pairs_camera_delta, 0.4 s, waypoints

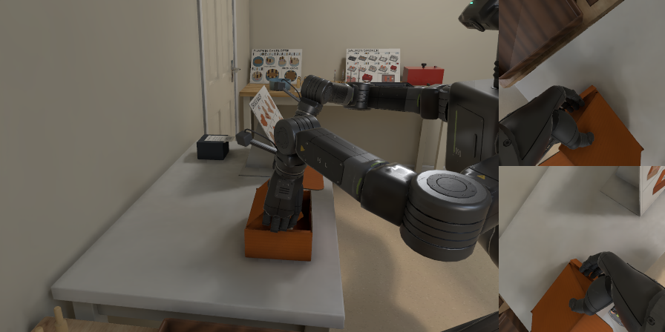R 87 -17 1092, -34 80 -50, -20 45 87, 57, tips 15 11 124, 21 83 125, 4 83 126, -12 84 121, -27 86 109. L 55 92 901, 0 29 96, 21 -94 28, 57, tips 14 -11 125, 21 -83 126, 3 -83 126, -12 -84 122, -28 -85 109. Base. Camera 1330, -1 -94 -35

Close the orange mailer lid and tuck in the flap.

R: position x=+5 y=-35 z=-16 rotation rx=+10.9 ry=-13.1 rz=-1.4 grip=-1 thumb thumb_x=+0 thumb_y=+0 thumb_z=+0 index index_x=+0 index_y=+0 index_z=+0 middle middle_x=+0 middle_y=+0 middle_z=+0 ring ring_x=+0 ring_y=+0 ring_z=+0 | L: position x=-7 y=+11 z=+11 rotation rx=-1.4 ry=+5.3 rz=-4.8 grip=-2 thumb thumb_x=+0 thumb_y=-2 thumb_z=+0 index index_x=+0 index_y=+0 index_z=+0 middle middle_x=+1 middle_y=+0 middle_z=+0 ring ring_x=+0 ring_y=+0 ring_z=+0 little little_x=+0 little_y=+0 little_z=+0 | base forward=+0 left=+0 turn_left=+0.0
